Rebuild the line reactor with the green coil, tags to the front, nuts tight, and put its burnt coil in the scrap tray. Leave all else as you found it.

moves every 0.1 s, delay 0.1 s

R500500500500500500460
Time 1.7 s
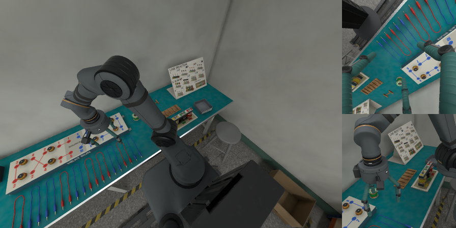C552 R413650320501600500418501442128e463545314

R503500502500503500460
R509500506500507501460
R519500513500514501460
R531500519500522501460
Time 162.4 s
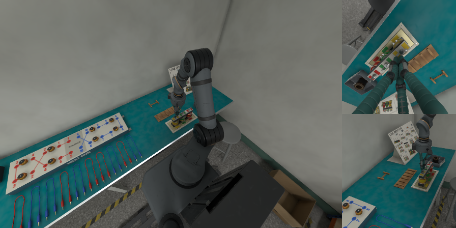C552 R510676384499600500418499443002e524555350

R500500474499486499500
R493500474499485500500
R484500484499485500500
R477500494499485500500
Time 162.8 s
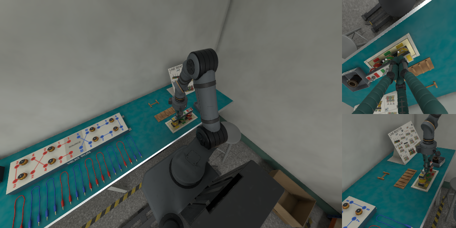C552 R511676375500600501433500426002e524553345

R475501504499485500500
R477501511500485500500
R486500519500485500500
R496500523500485500500
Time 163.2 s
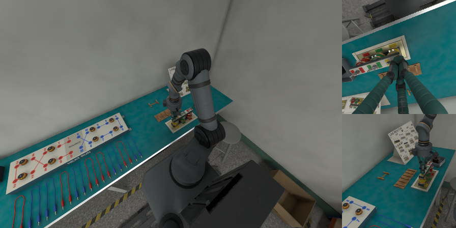C552 R502676376501600500451500413002e519554346

R506500523501485501500
R515500520501485501500
R522500513502485500500
R525500503501485499500
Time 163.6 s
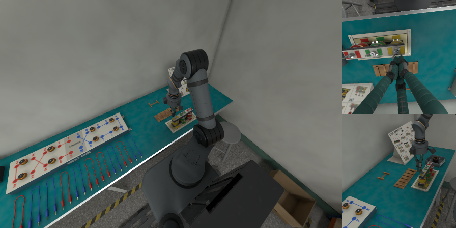C552 R503676384500600499473499404002e520556351

R521500492500486499500
R516500482500486499500
R509500476500485500500
R501500475499485500500
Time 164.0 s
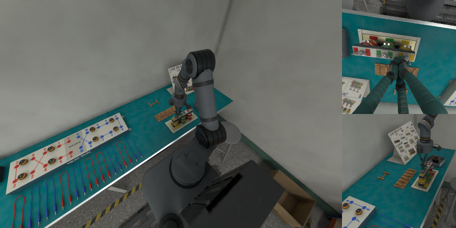C552 R512676382500600501494501400002e525555348

R490500481499485500500
R480501487499485499500
R474501494499485500500
R475499499500486500500
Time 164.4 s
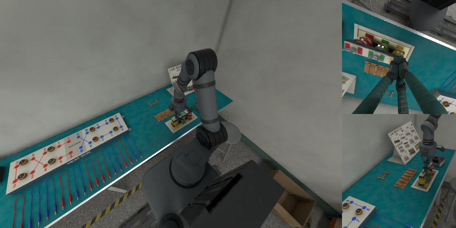C552 R508676374500600500517500402002e523553344

R484494501500491500500
R493489501
R494488509
R493491517
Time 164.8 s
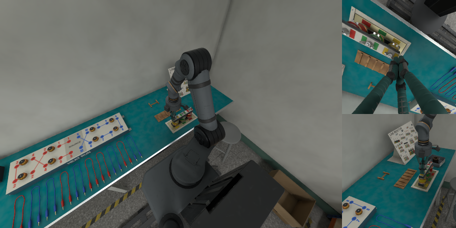C552 R502674374501600500531500405002e519552344

R494496514
R497499507
hold
hold
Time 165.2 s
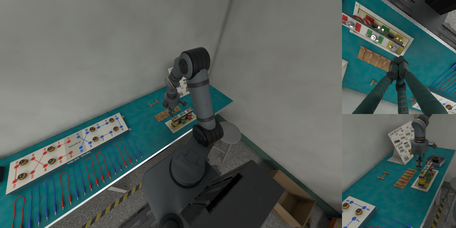C552 R499671379501600499531499405002e518552345

hold
hold
R506499501500499500536
R513499501500497500500
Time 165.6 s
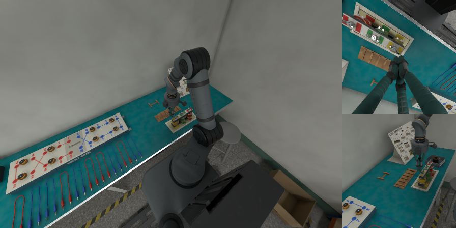C552 R499671379500600500530500405002e518552345

R517503502500495500500
R517508502500495500500
R511515501500497500500
R504519500
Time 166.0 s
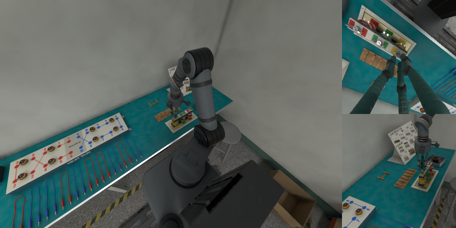C552 R505673380500600500536500407023e522553346

R500513500
hold
R500500500
hold
